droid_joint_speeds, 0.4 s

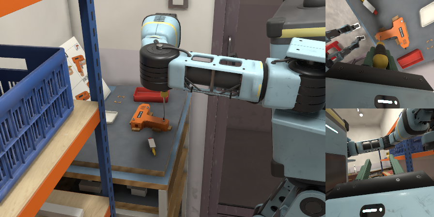R joints 6 19 -30 130 -58 42 -86, 259 10 1135, 6 87 48, 100 -9 3, 52. L joints 102 15 -87 89 -89 94 136, 457 24 1073, 1 1 -100, 88 -48 0, 29. Torso joints 508. Base. Camera 16 989 1571, 37 -79 -49, -91 -42 0

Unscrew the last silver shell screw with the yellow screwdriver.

[0.00, 0.00, 0.00, 0.00, 0.00, 0.00, 0.00, 0.53, 0.00, -0.01, 0.00, -0.02, 0.00, 0.00, 0.83, 1.00, 0.000, 0.000, 0.000, 0.000]
